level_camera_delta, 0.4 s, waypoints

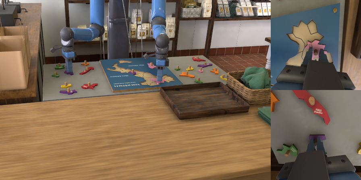R -377 708 1703, 0 100 0, 49 0 -87, 11. L 167 701 1608, 0 100 0, -10 0 -99, 25. Base. Camera 719, 2 44 90, 100 -4 0

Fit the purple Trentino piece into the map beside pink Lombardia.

R508472497500503500489 L505475503500500500500 B500500500
